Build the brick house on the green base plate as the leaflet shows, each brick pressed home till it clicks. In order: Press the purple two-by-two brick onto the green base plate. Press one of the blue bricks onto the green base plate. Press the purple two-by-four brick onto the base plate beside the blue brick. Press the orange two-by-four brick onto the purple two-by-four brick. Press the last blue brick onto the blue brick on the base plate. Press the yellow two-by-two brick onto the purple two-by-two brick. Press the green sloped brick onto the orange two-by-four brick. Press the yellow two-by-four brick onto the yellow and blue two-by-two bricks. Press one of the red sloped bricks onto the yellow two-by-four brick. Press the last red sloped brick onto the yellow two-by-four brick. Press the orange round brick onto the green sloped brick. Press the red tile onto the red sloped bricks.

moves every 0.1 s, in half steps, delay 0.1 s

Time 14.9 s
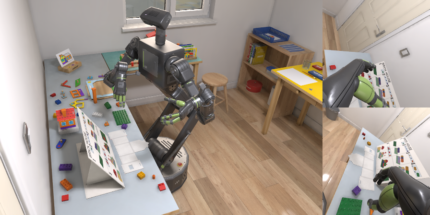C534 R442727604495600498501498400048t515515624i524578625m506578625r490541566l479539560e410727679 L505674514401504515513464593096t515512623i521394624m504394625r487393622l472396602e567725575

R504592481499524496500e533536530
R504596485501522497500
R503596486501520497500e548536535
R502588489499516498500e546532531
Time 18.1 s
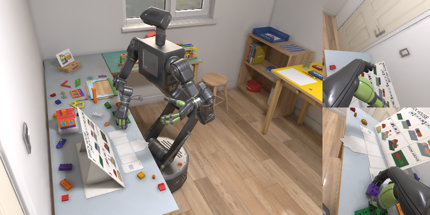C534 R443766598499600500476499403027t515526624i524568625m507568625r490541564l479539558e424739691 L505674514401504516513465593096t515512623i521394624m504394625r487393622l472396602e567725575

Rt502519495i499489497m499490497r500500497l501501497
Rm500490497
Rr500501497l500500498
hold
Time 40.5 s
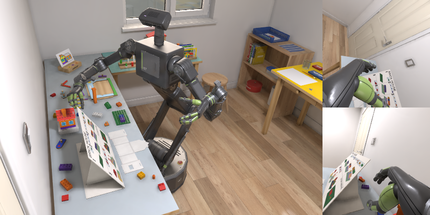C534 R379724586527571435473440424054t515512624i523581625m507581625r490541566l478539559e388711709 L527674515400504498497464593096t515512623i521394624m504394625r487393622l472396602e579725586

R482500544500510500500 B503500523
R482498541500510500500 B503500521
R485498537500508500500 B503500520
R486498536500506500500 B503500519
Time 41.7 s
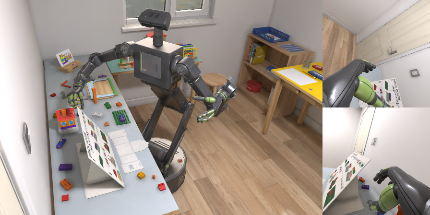C534 R379724586527571435473440424054t515512624i523581625m507581625r490541566l478539559e381703710 L544674519401504485484465592096t515512623i521394624m504394625r487393622l472396602e586725595

hold
R501498502
hold
hold
R484498484506496501500
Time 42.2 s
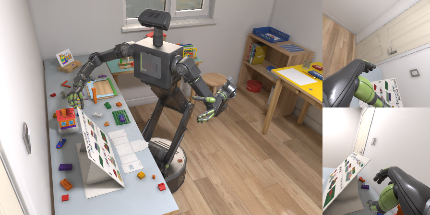C534 R379724586527571435473440424054t515512624i523581625m507581625r490541566l478539559e381702710 L544674519401504485485465592096t515512623i521394624m504394625r487393622l472396602e586725595

R465498464514490503500
R449498441522488504500
R446500426527488508500
R467504425528498512500
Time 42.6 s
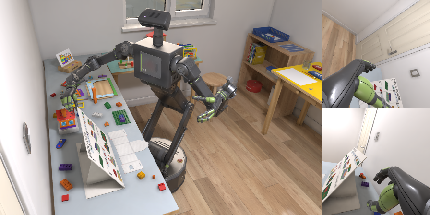C534 R369725575529580448481452414054t515512624i523581625m507581625r490541566l478539559e377705693 L544674519401504485484465592096t515512623i521394624m504394625r487393622l472396602e586725595

R497510439526512516500
R513508459519524516500
R517502476510528515500
R512498489504518509500
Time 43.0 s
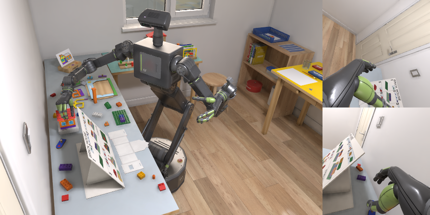C534 R369727566516589458476462411054t515512624i523581625m507581625r490541566l478539559e374703683 L544674518401505485484464592096t515512623i521394624m504394625r487393622l472396602e586725595

hold
R498498501
hold
hold
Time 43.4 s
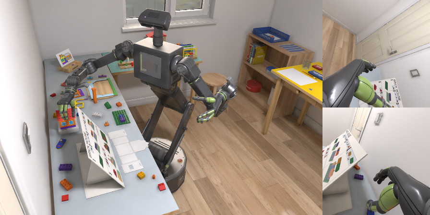C534 R370727564511590458472463412054t515512624i523581625m507581625r490541566l478539559e375704681 L544674518401504485485465592096t515512623i521394624m504394625r487393622l472396602e586725595

hold
R501498502
R502498503
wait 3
R498498504500502500500 B500500501
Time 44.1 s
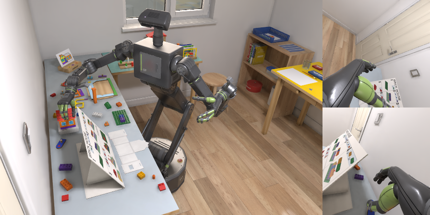C534 R370727565511590458472462412054t515512624i523581625m507581625r490541566l478539559e375704681 L544674518401504485485465592096t515512623i521394624m504394625r487393622l472396602e586725595

R495498511 B501500503
R493498517500502500500 B502501506
R489498522500504500500 B502501510
R486498529500506500500 B503501513
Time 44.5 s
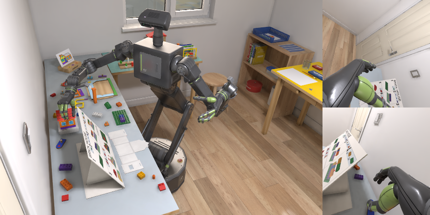C534 R370727565511590458472463412054t515512624i523581625m507581625r490541566l478539559e374704682 L546674519401504483483465592096t515512623i521394624m504394625r487393622l472396602e587725596

R485498537500506500500 B504501516
R480498541500506500500 B505501518
R478500545500508500500 B505501520
R475498549500508500500 B505502521
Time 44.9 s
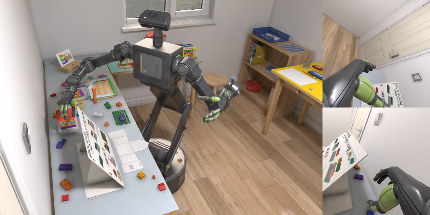C534 R370727565511590458472462412054t515512624i523581625m507581625r490541566l478539559e371701682 L553674520402504478478465591096t515512623i521394624m504394625r487393622l472396602e589725599

R475498552500508500500 B505502522
R477498550500508500500 B505502522
R478498549500508500500 B505502522
R478498549500508500500 B505502522
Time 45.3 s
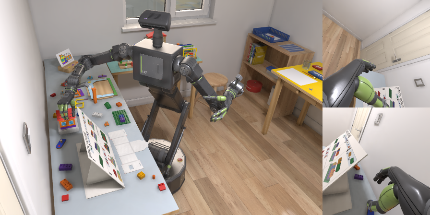C534 R370727565511590458472462412054t515512624i523581625m507581625r490541566l478539559e369695683 L562674522404504472472465589096t515512623i521394624m504394625r487393622l472396602e592725603

R479500546500508500500 B505502521
R480500541500508500500 B505501518
R482500534500506500500 B504501516
R486498529500506500500 B503501513
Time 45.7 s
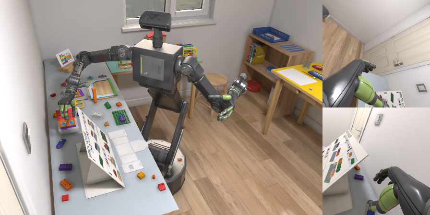C534 R370727564511590458472462412054t515512624i523581625m507581625r490541566l478539559e366687682 L569674523406504466467465588096t515512623i521394624m504394625r487393622l472396602e595725607

R490498524 B503501511
R493498517 B502501508
R494500509
R498500504500502500500
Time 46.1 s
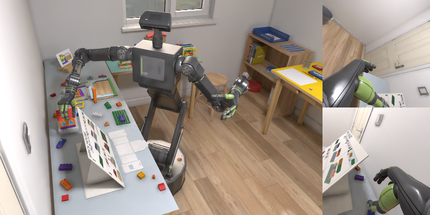C534 R371727564511590458473462411054t515512624i523581625m507581625r490541566l478539559e365683681 L572674524407504464465465587096t515512623i521394624m504394625r487393622l472396602e596725608

hold
hold
hold
hold
hold
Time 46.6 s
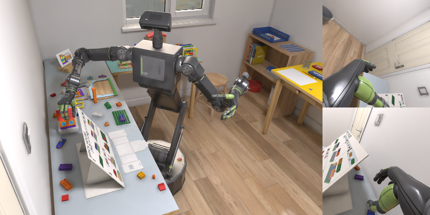C534 R371727565511590458472462412054t515512624i523581625m507581625r490541566l478539559e365683681 L572674524407504464465465587096t515512623i521394624m504394625r487393622l472396602e596725608

Re505520504
Re509536503
Re512544504
Re515550504
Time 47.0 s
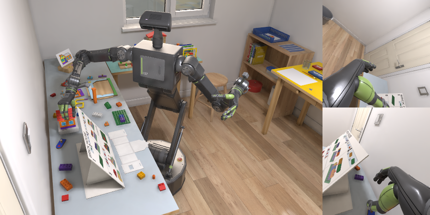C534 R371727565511590458472462412054t515512624i523581625m507581625r490541566l478539559e366687682 L572674524407504464465465587096t515512623i521394624m504394625r487393622l472396602e596725608

Re520556501
Re523560498
Re528566495
Re523554494
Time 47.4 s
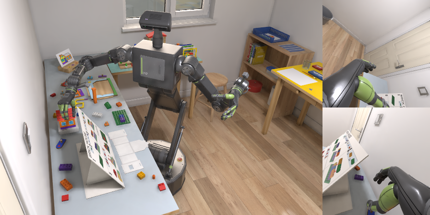C534 R371727564511590458472462412054t515512624i523581625m507581625r490541566l478539559e370698682 L572674524407504464465465587096t515512623i521394624m504394625r487393622l472396602e596725608

R498500501
hold
hold
hold
R496492515498500504500
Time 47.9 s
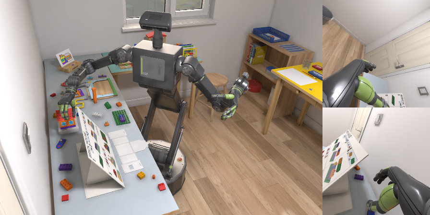C534 R370727565511590458472462412054t515512624i523581625m507581625r490541566l478539559e373705681 L572674524407504464465465587096t515512623i521394624m504394625r487393622l472396602e596725608

R490482534495498511500e504480541
R481472557494496519500e518490561
R473464573491496526500e530496574
R463464580491494528500e535492578
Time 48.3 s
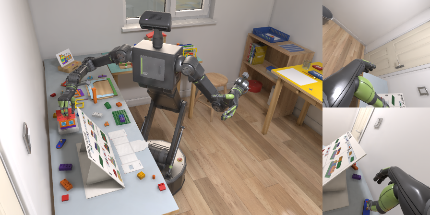C534 R368723571505589455477457413054t515512624i523581625m507581625r490541566l478539559e375702689 L572674524407504464465465587096t515512623i521394624m504394625r487393622l472396602e596725608

R455464580493492532500e539492573
R447468574496490532500
R441470570498490533500
R436472566499490530500
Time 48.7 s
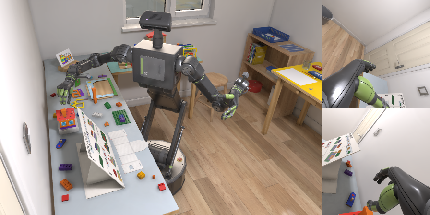C534 R357715590485585449495448415054t515512624i523581625m507581625r490541566l478539559e384701707 L572674525407504464465465587096t515512623i521394624m504394625r487393622l472396602e596725608

R437474561502490528500
R444476553503490525500
R454480542502492520500
R466486528502494513500
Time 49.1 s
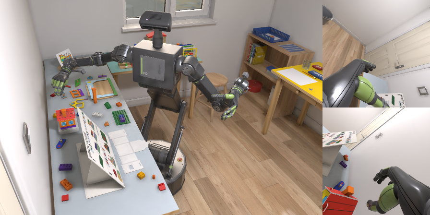C534 R345710601474582449509449414054t515512624i523581625m507581625r490541566l478539559e388703709 L572674525407504464465465587096t515512623i521394624m504394625r487393622l472396602e596725608

R478492518501496509500
R489496508
R497498502
hold
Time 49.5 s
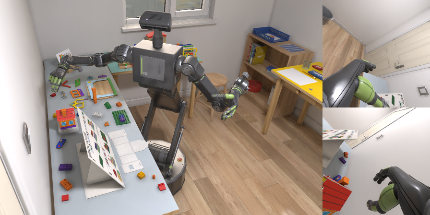C534 R340708606469580448516450415054t515512624i523581625m507581625r490541566l478539559e389704709 L572674525407504464465465587096t515512623i521394624m504394625r487393622l472396602e596725608

hold
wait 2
R499500496
R498500494501500502500
hold
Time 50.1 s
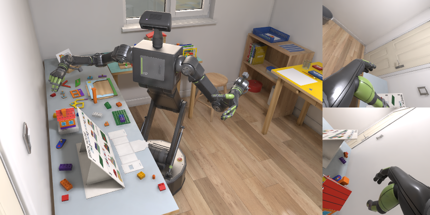C534 R340708606469580448516451414054t515512624i523581625m507581625r490541566l478539559e389704709 L572674525407504464465465587096t515512623i521394624m504394625r487393622l472396602e596725608

R499500498
hold
hold
B500500504
B502500515
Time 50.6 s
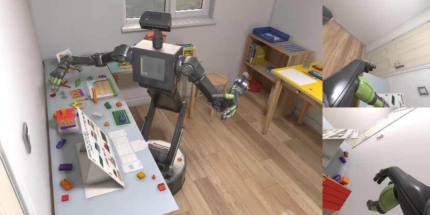C534 R339708606469580449516451414054t515512624i523581625m507581625r490541566l478539559e388704709 L572674525407504464465465587096t515512623i521394624m504394625r487393622l472396602e596725608

B503500532
B505499548
B506499560
B507499567
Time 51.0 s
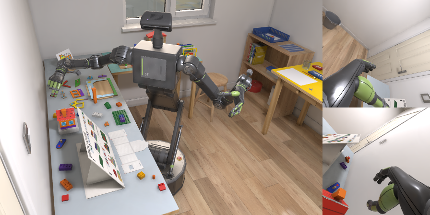C534 R346708584476580445527451417054t515512624i523581625m507581625r490541566l478539559e381704692 L587674534412504452454465581096t515512623i521394624m504394625r487393622l472396602e599725620

B507500568
B507500566
B506500560
B505499549
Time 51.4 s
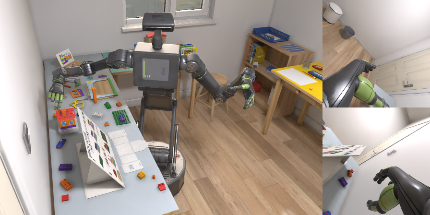C534 R361708553487580441543451424054t515512624i523581625m507581625r490541566l478539559e373704666 L607674552423504436439465571096t515512623i521394624m504394625r487393622l472396602e602725639

B504499536
B502500520
hold
hold
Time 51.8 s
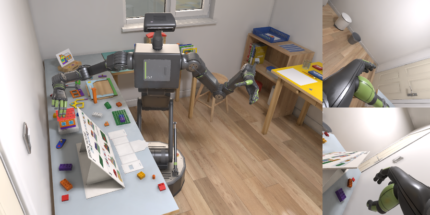C534 R367708542492580441548451427054t515512624i523581625m507581625r490541566l478539559e372704657 L613674559428505430434465566096t515512623i521394624m504394625r487393622l472396602e602725645

hold
hold
hold
R500516486507498500500t500498500i500502500m500502500
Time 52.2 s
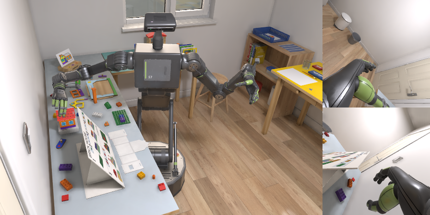C534 R367708543491580440548451427054t515512624i523581625m507581625r490541566l478539559e372704657 L613674559428504431434465566096t515512623i521394624m504394625r487393622l472396602e602725645

R499534474516496499500
R500556458522492497500
R501574448525492495500
R500586447524494493500
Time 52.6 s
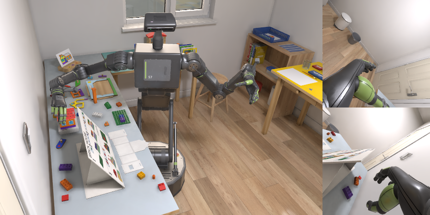C534 R367718537495587451550459424057t515511624i524583625m507583625r490541566l478539559e368700651 L613674559428504431434465566096t515512623i521394624m504394625r487393622l472396602e602725645

R497590451520498491500e479468439
R499592457515502490500e487482443
R500592461509506489500
R503590459509508489500
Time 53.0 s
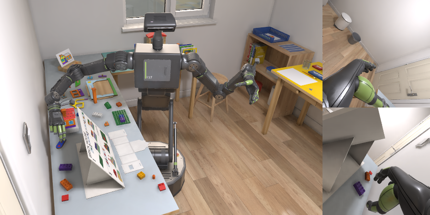C534 R367738528502593464548467419057t515511624i523583625m507583625r490541566l478539559e364693638 L613674559428505431434465566096t515512623i521394624m504394625r487393622l472396602e602725645

R510586454511510488500
R520572447516514489500
R526558443524516488500
R524536444528516491500
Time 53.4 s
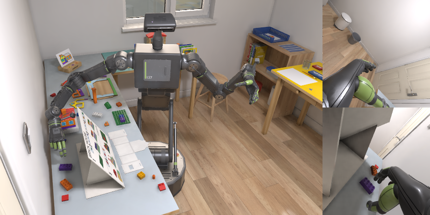C534 R370756517509597476537474411057t515511624i523583625m507583625r490541566l478539559e368702621 L613674559428505431434465566096t515512623i521394624m504394625r487393622l472396602e602725645

R522520448529514492500
R516504457525512495500
R512498468522510497500
R507496483513506498500
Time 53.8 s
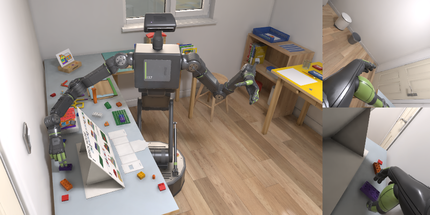C534 R374759508512599494527491404057t515511624i523583625m507583625r490541566l478539559e373704605 L613674559428505431434465566096t515512623i521394624m504394625r487393622l472396602e602725645

hold
hold
hold
hold
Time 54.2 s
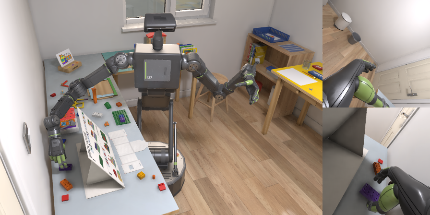C534 R374759507512599496526493404057t515511624i523583625m507583625r490541566l478539559e374704604 L613674559428504431434465566096t515512623i521394624m504394625r487393622l472396602e602725645

R500498500
R499504498t500506500i500495500m500495500
R501514497499500503500
R501524497499502503500i500495500m500495500
R501528497t500504500i500495500m500495500
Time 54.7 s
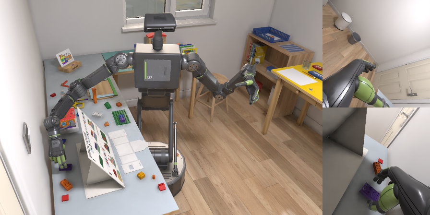C534 R374761506511599496526493404048t515516624i523579625m507578625r490541566l478539559e375705603 L613674559428504431434465566096t515512623i521394624m504394625r487393622l472396602e602725645

R501524497t500504500i500495500m500495500
R500514500i500495500m500495500
R500506500t500504500i500495500m500495500
Rt500504500i500495500m500495500
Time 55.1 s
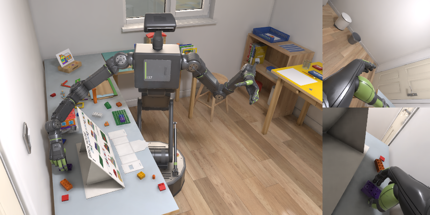C534 R374766506511599496526493404039t515519624i523573626m507573625r490541566l478539559e376706602 L613674559428504431434465566096t515512623i521394624m504394625r487393622l472396602e602725645

Rt500504500i500495500m500495500
R501498502501500502500t500504500i500494500m500495500
Rt500499500i500499500m500495500
Rt500499500m500495500
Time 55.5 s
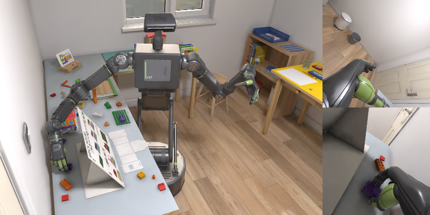C534 R374766506510599496526494404030t515522625i524568626m507566625r490541566l478539559e377707602 L613674559428504431434465566096t515512623i521394624m504394625r487393622l472396602e602725645

Rt500506499i500496499m500499499
Rt501516497i499492498m500497498r500500498l500501498
Rt501522495i499489498m499493497r500500497l501500497
Rt502521494i499489497m499491496r500500497l501501497
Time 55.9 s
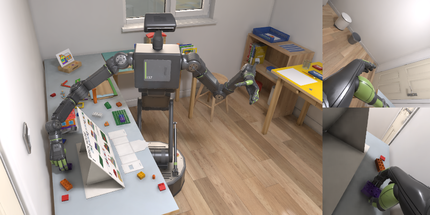C534 R374766506510599496526494404028t515523624i524567626m507565625r490541565l478539559e377707602 L613674559428504431434465566096t515512623i521394624m504394625r487393622l472396602e602725645

Rt502521494i499488496m499490496r500500497l501501498
R499498503r500500497l501501498
Rt503521495i498488497r500500497l500500498
R499496503i498489497r500500497l500500498
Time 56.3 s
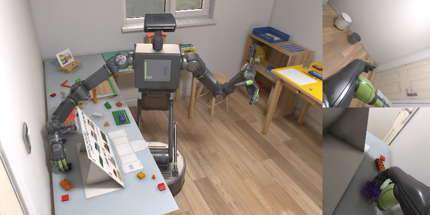C534 R374766506510599497526494404026t514524624i524566625m506565625r490541561l479540555e376707602 L613674559428504431434465566096t515512623i521394624m504394625r487393622l472396602e602725645

hold
Rr500501497l500501498
R498496501
R496480508496498501500
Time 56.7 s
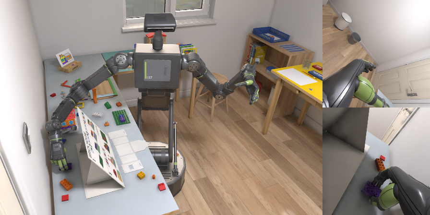C534 R374766507510599497526494404027t514524624i524566625m506565625r490541558l479541552e376706603 L613674559428504431434465566096t515512623i521394624m504394625r487393622l472396602e602725645

R492464520491496501500t504521494m500491497r499501499l500501499
R483454539485492503500
R478450552479488505500
R476448556476486507500
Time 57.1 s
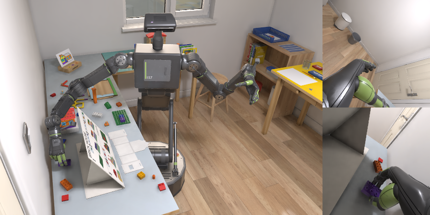C534 R372760511509599491529488405027t515524624i524566625m506565625r490542556l478542551e372704610 L613674558428505431434465566096t515512623i521394624m504394625r487393622l472396602e602725645

R477448558474484508500
R480450553477486509500e469442571
R485454545481490508500e478450559
R489454540482490510500e490476556
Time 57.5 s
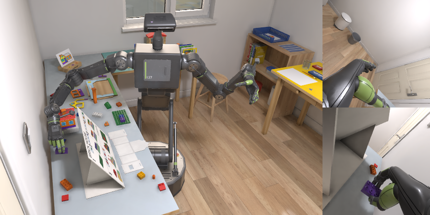C534 R367749522505596473540473412027t515524624i524566625m507565625r490542556l478542551e364694627 L613674559428504431434465566096t515512623i521394624m504394625r487393622l472396602e602725645

R495448538481492511500e502506562
R498438536479496512500e508520565
R503426529479500515500
R519414516477506519500
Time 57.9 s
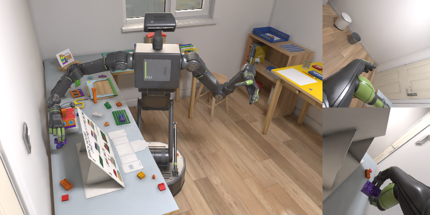C534 R365736530498591458547464420027t515524624i524566625m507565625r490542556l478542551e364693644 L613674559428504431434465566096t515512623i521394624m504394625r487393622l472396602e602726645

R530414498478512520500
R538428481481514515500
R539444468485516510500
R543448453489516508500
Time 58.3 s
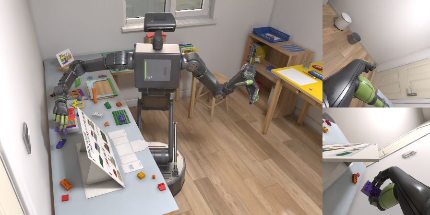C534 R371719529482582445546458422027t515524624i524566625m507565625r490542556l478542551e363689647 L613674559428504431434465566096t515512623i521394624m504394625r487393622l472396602e602725645

R544448438493518507500
R540448431496518505500
R532454437501516504500
R524460444504512502500
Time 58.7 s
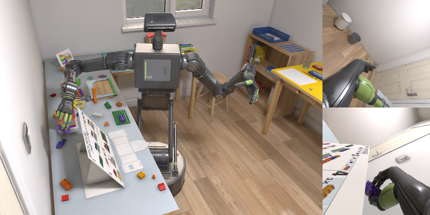C534 R380708516472578445538457418027t515524624i524566625m507565625r490542556l478542551e360679632 L613674559428504431434465566096t515512623i521394624m504394625r487393622l472396602e602725645

R520460447504510502500e506336418
R521460446506510501500e525348417
R529468451507508500500e532396427
R523474462506506501500
